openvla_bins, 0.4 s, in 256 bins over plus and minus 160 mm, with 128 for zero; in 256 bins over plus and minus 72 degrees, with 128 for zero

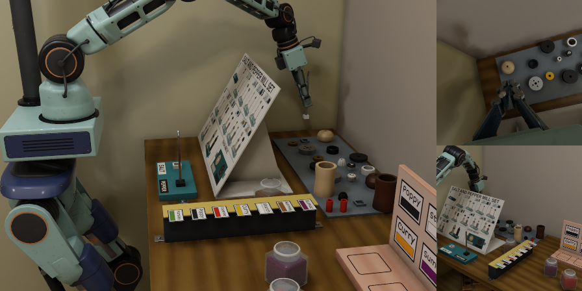R 278 -142 1606, 35 85 38, 14 35 -93, 4. Base. Camera 599, -1 -93 -36

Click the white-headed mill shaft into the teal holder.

128 122 126 128 128 128 0 128 128 128
